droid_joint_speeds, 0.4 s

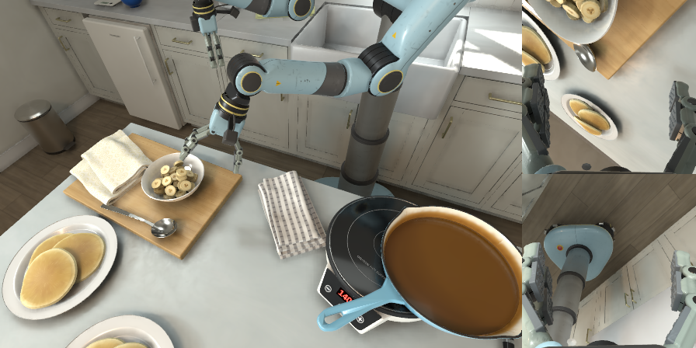R joints 30 0 86 0 -115 0, 516 -241 186, 0 0 -100, 0 -100 0, 104. L joints 26 -5 81 -10 -75 -106, 631 220 169, 53 8 -85, -82 30 -48, 104. Torso joints 703. Camera 630 730 680, -15 -64 -75, -95 31 -7

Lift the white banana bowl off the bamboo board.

[0.00, 0.00, 0.00, 0.00, 0.00, 0.00, 0.00, -0.11, 0.06, -0.07, 0.40, 0.36, -0.09, 0.50, 0.000]
